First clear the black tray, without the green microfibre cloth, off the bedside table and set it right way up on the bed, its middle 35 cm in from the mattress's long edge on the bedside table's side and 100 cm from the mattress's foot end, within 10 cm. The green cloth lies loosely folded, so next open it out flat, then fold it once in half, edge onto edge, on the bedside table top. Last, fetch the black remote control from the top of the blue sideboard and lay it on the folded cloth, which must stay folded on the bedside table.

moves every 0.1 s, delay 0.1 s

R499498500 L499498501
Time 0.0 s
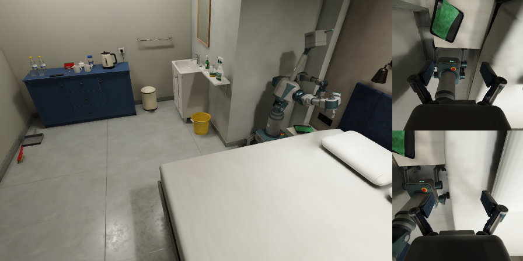C535 R839792743499600500530500405096e791727679 L844796820499600500531500405096e815749895

B495499500
B483497500
L497498499 B468493501
B456490501
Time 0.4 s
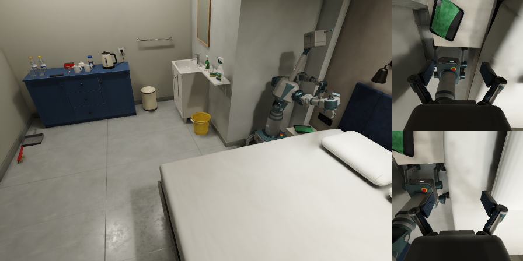C535 R833792740499600500530500405096e785727675 L838796817499600499531500405096e809749891

B450489501
B451490501
B459492501
B472495500
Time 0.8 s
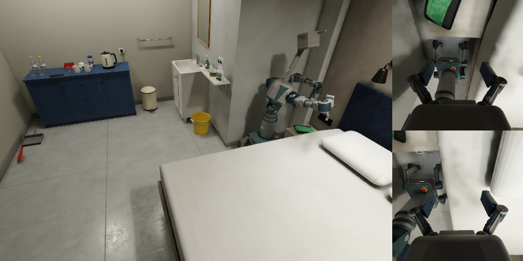C535 R814792728500600500531500405096e767727665 L819795805500600500531500405096e791749881

R500499503 B487498500
hold
hold
hold
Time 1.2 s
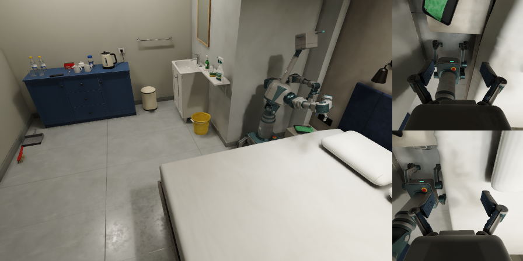C535 R812793728499600500531500405096e765728663 L817796805499600500531500405096e787749880

hold
hold
hold
hold
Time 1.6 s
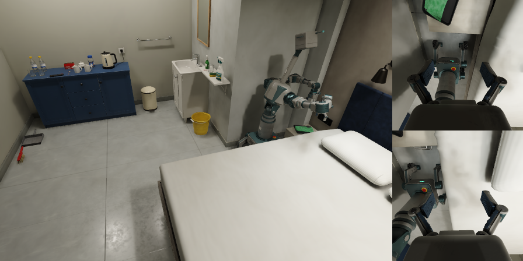C535 R811793728499600500531500405096e764728663 L816796804499600500531500405096e788749880

hold
hold
L499508504501499500497
L499518508501498500491
L500530512502497500500
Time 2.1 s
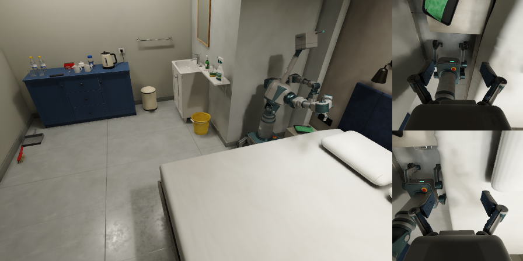C535 R811792728499600500531500405096e764728663 L816798805499600501532501405090e788751881

L501539516503496499492
L500545518503496499500
L500546518503496499492e497522506
L501547519504495499500e497521505
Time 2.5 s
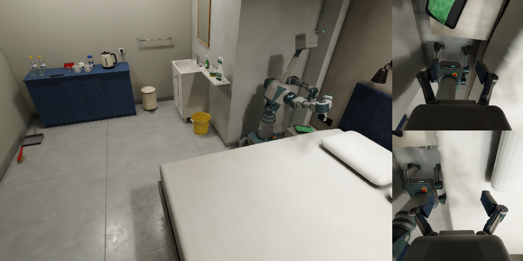C535 R811793728499600500531500405096e764728663 L817817812500600505537505407077e786760885

L501547519504495499492e496522504
L500547519504495500500e495524503
L500546518503495499492e495524502
L500547518503496499500e495524501
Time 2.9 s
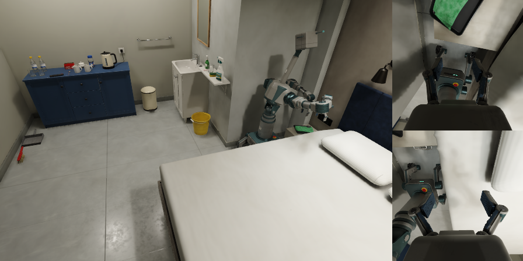C535 R811792728499600500531500405096e764728663 L818838820499599511544510411063e784770887

L501547519504496499493e495524499
L501547519504495499500e495524497
L500546518503495499493e495524496
L501544517503496499500e494523494
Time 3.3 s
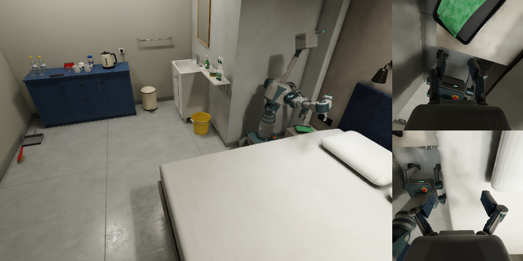C535 R811792728499600500531500405096e764728663 L818860828499599516551514415049e781781886

L501541516503496499496e495522492
L500532513503497499500
L500522510502498499500
L500510505
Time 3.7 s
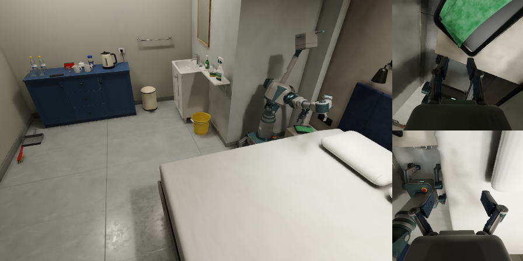C535 R811793728499600500531500405096e764728663 L819877834499598521555518419041e779788884

hold
hold
hold
hold
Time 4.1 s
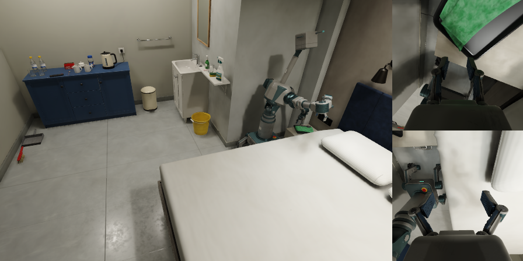C535 R811793728499600500531500405096e764728663 L819878834499598521556518419041e779789884

hold
L499497500
hold
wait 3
R498499503502502500500
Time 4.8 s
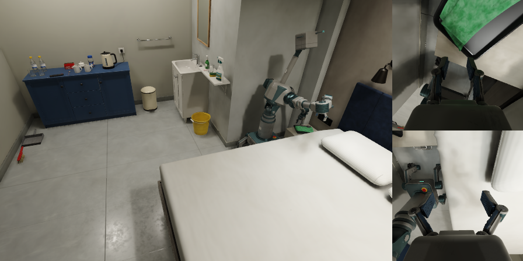C535 R811793728499600500531500405096e764728663 L819878834499598521556518419041e779788884

R497500509505505502500 L499498500
R495501515508509503500
R494501521512513504500
R493500526515516507500
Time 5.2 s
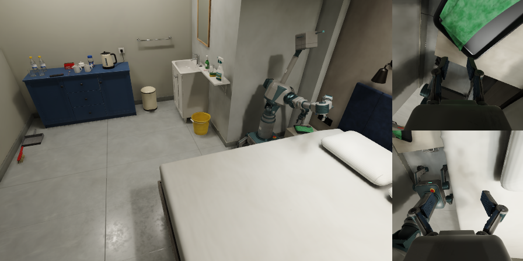C535 R810794734496599512518513402096e765730663 L819878834499598521556518419041e779788884

R494498532518520509500
R495496537521524512500
R496491541523528516500
R498485544525531520500e505517497
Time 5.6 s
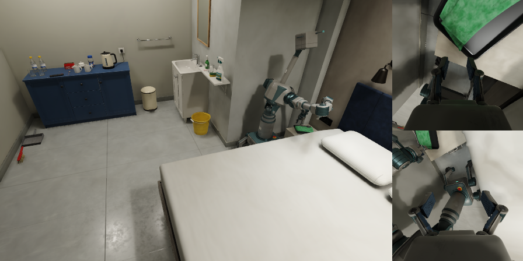C535 R808792749488589544478541411096e766735662 L819878834499598521556518419041e779788884

R502480545526534524500e506521497
R507474545527536530500e508522498
R513470542528538536500e509521500
R521467538528539541500e510521501
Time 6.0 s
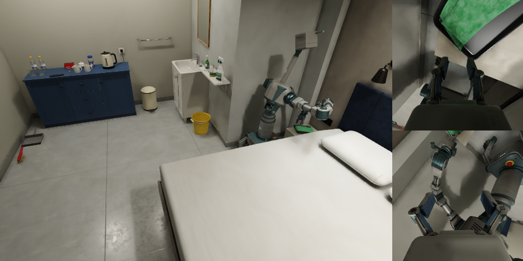C535 R811783768489559580421544458096e769743661 L819878834499598521556518419041e779788884

R529466532528539546500e511523501
R537469525529538552500e513522503
R544475518529537556500e515522504
R549484510528536560500
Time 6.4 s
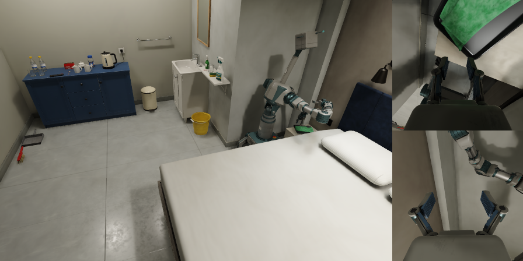C535 R827770780512520597405475517096e774751662 L819878834499598521556518419041e779788884

R551493505529534563500
R550504502529532564500
R546514500529531565500
R540525501527530565500e523514512
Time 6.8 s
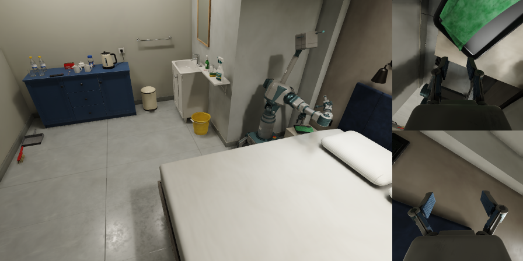C535 R849772781547507588481403518096e781760665 L819878834499598521556518419041e779789884

R531536502525529565500e525512515
R521541503522528563500e525511516
R509544505519528561500e526505517
R498545506514528557500e527501519
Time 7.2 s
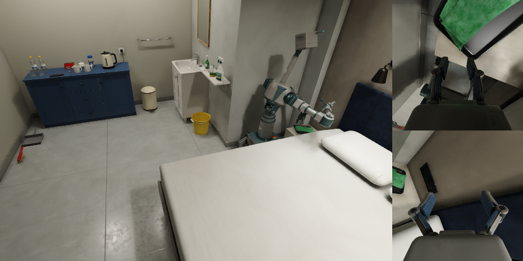C535 R859790782561534571568432474096e791764671 L819878834499598521556518419041e779788884

R489544505509528553500e526498519
R480542502505528549500e524495519
R475537498500528545500e523491519
R471532494495528540500e522491519
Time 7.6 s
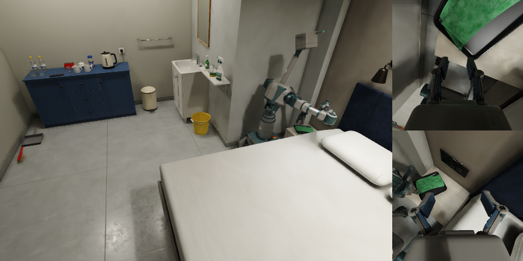C535 R852809784547571553577496437096e801762679 L819878834499598521556518419041e779788884

R469525490492527535500e520488519
R468519487490525530500e517486517
R470514484488523526500e515486517
R472508483487521522500e513487516
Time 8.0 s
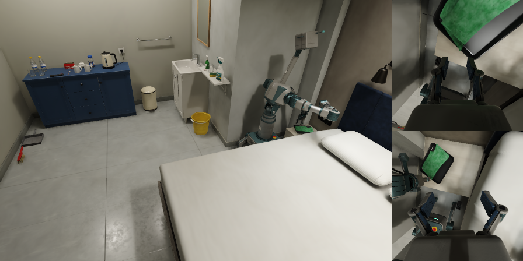C535 R839819778522593528544516412096e808756686 L819878834499598521556518419041e779788884

R475504484487519517500e511488513
R479501485488516513500e509489512
R483499487489513510500e507491509
R487497489491510508500e506493509
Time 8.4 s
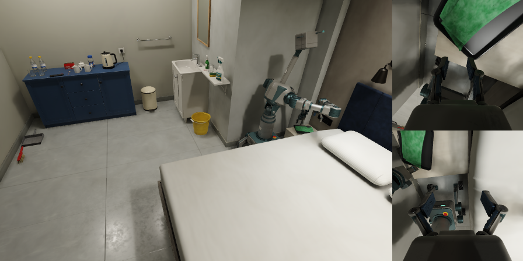C535 R830820772505600507518506402096e811751690 L819878834499598521556518419041e779788884

R490497492493507505500e505495507
R494498496496504503500e503498504
hold
R498498500
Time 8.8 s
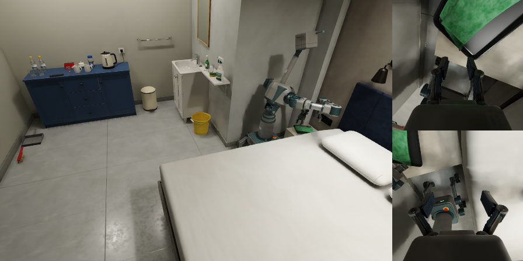C535 R827820769500600500511500401096e812749691 L819878834499598521556518419041e779788884

hold
hold
hold
hold
hold
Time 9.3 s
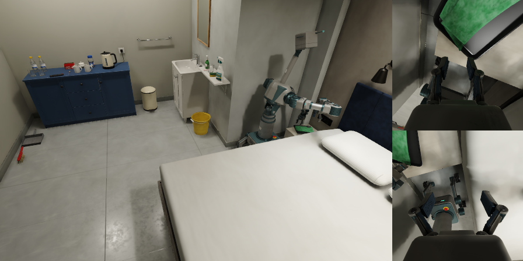C535 R827820769500600500511500401096e812750691 L819878834499598521556518419041e779788884

R499496501
hold
hold
hold
L499508502498500500500
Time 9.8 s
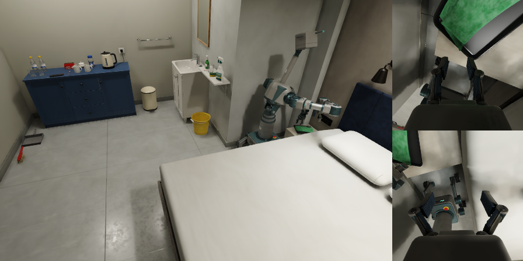C535 R827819769500600501511500401096e812749691 L819878834499598521556518419041e779788884

L499517503496501500500
L499525503494502499500
L499528503493502499500
L499528504494502499500e494515497
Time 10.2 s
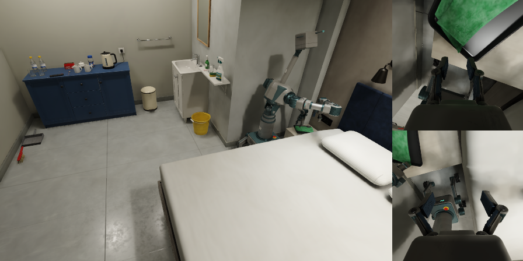C535 R827819769500600501511501401096e812749691 L819887835499599514554512417041e776794884

L499524503496501499500
L499519501
L500514501499500500500
L499507500
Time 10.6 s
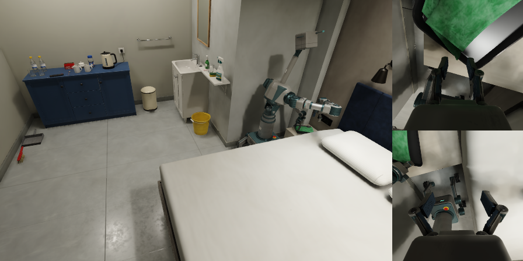C535 R827819769500600501511500401096e812749691 L819898836500600509553508416041e774799882

L499501500
hold
L499498500500500499493
hold
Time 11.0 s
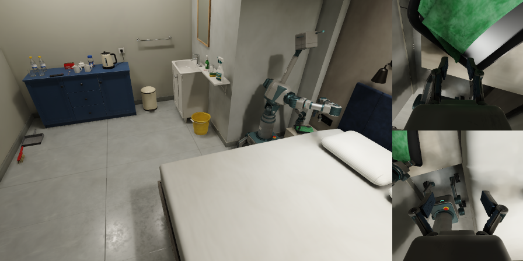C535 R827819769500600501511501401096e812750691 L819899836499600509553508416041e774800882

hold
hold
L499498501499500500493
hold
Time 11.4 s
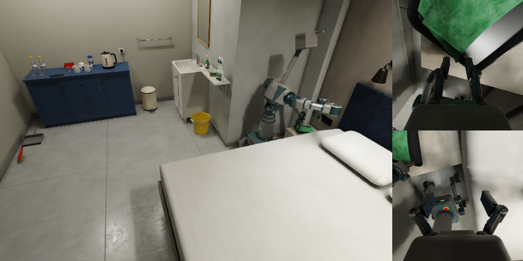C535 R827819769500600501511500401096e812750691 L819899836500600509553508416032e774800882

L499498500500500500500
hold
hold
L500498501500500500493
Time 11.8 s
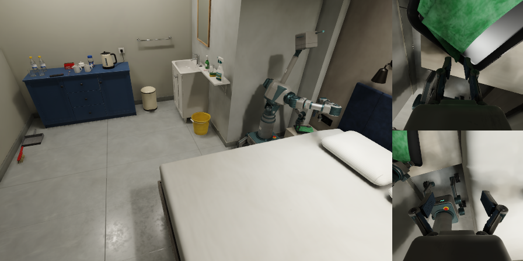C535 R827819769500600501511501401096e812750691 L818899836500600509553507416027e774800882

hold
L499498500
hold
hold
L499499500500500500492
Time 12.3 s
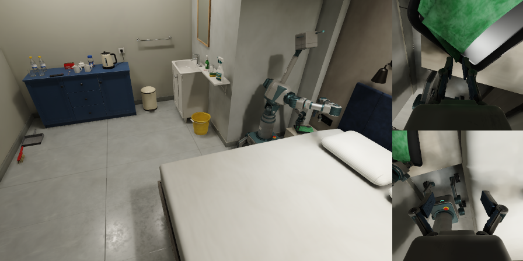C535 R827819769500600501511500401096e812750691 L819899836500600509553508416020e774800882

hold
hold
hold
L500498500500500500487
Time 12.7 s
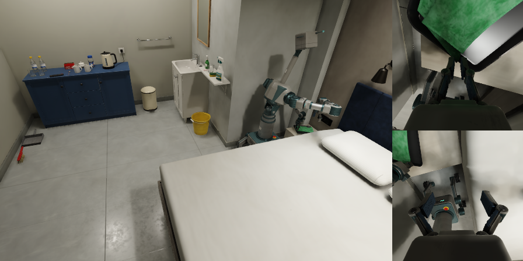C535 R827819769500600501511500401096e812750691 L819899836500600509553508416012e774800882

L500499501
hold
hold
hold
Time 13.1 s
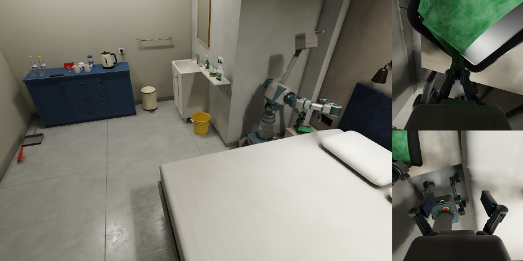C535 R827819769500600501511500401096e812750691 L819899836499600509553508416000e774800882

hold
L499495500500500500516
L499491500499501500523
L499491500498502502500
L500493501496502504511
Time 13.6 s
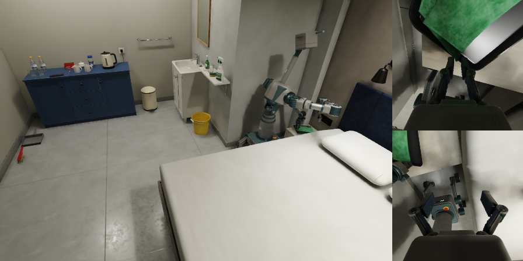C535 R827819769500600501511500401096e812750691 L819897836498600507552507415023e774799883

L500494501495503505500
L500495501495503506503
L500496500495503506500
L500496499495503505503
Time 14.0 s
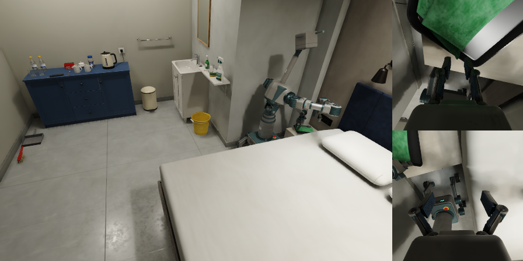C535 R827819769500600501511500401096e812750691 L819895836490599500547505412029e774799883

L500495501495503505500
L500495501495504506503
L500496501495504506500
L500496500495503505500
